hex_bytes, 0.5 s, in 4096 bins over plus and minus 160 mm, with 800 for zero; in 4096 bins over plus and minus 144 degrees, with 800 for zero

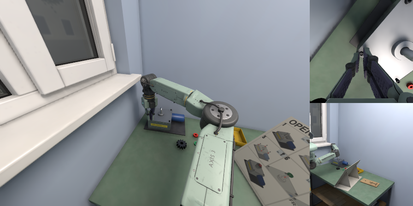R -32 435 544, 0 100 0, 90 0 45, 8. Base. Camera 535, 0 51 86, 100 0 0

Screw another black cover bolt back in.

8247BC8027FF803B50F04800800800
